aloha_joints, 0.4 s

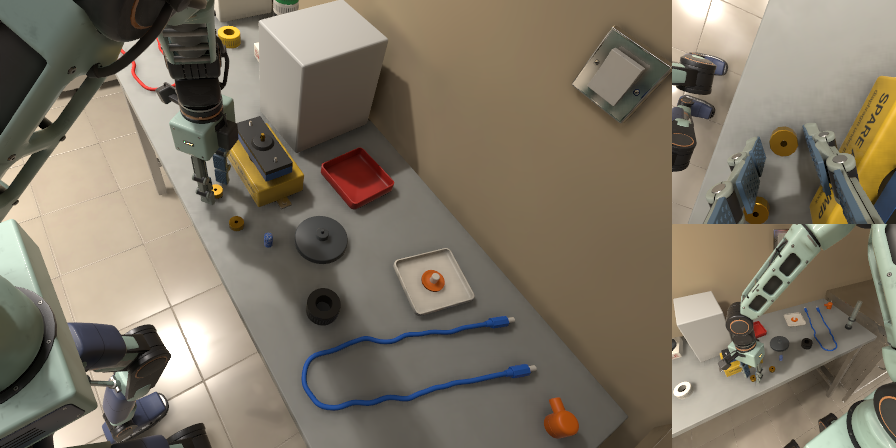R joints 14 40 51 122 -49 41 -56, 388 187 32, 0 0 -100, 81 58 0, 42. Torso joints 375. Base. Camera 219 -313 675, 41 40 -82, 82 -56 14
[0.249, 0.695, 0.882, 2.136, -0.862, 0.713, -0.972, 0.31, 0.375, 0.000, 0.000, 0.000]

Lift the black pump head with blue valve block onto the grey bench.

[0.364, 0.557, 1.024, 2.082, -0.649, 0.855, -0.944, 0.31, 0.375, 0.000, 0.000, 0.000]
